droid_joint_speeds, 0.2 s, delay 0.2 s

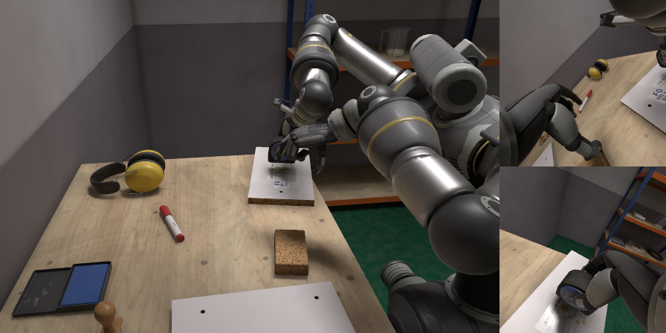R joints -16 143 60 128 -85 107 5, 585 -202 991, 33 -6 -94, -15 -99 1, 26, tips 13 19 105, 17 58 105, 3 58 105, -11 57 102, -23 55 91. L joints 134 44 -75 136 61 -84 75, 598 38 1054, 24 -12 -96, -91 32 -27, 46, tips 12 1 102, 13 -80 104, 5 -36 63, -9 -34 56, -18 -33 50. Torso joints 116. Camera 786 766 1430, -11 -88 -45, -99 12 0

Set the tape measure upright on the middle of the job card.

[-0.06, 0.03, -0.05, 0.02, -0.06, -0.06, 0.07, 0.86, 0.000, 0.000, 0.000, 0.000, 0.000, 0.000, 0.000, 0.000, 0.000, 0.000, 0.000, 0.000, -0.005, 0.002, -0.003, 0.00, 0.00, 0.00, 0.00, 0.00, 0.00, 0.00, 0.42, 0.000, 0.000, 0.000, 0.000, 0.000, 0.000, 0.000, 0.000, 0.000, 0.000, 0.000, 0.000, 0.000, 0.000, 0.000, 0.000]
